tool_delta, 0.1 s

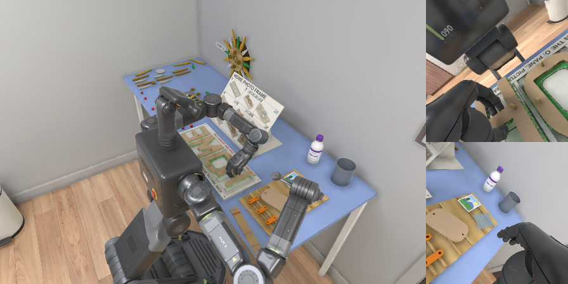R 327 861 634, 0 100 0, 63 1 77, 96, tips 15 -12 123, 21 106 124, 4 106 125, -13 107 122, -28 104 102. L 106 1006 929, 0 100 0, 86 0 52, 22, tips 16 -29 124, 24 -65 125, 6 -65 125, -10 -43 56, -22 -42 51. Base. Camera 1068, 0 66 75, 100 0 0

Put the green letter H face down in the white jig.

R500500500t500500500r500500500 L500501505500499500485t502484496i499508498m500507497r500500500l500500500
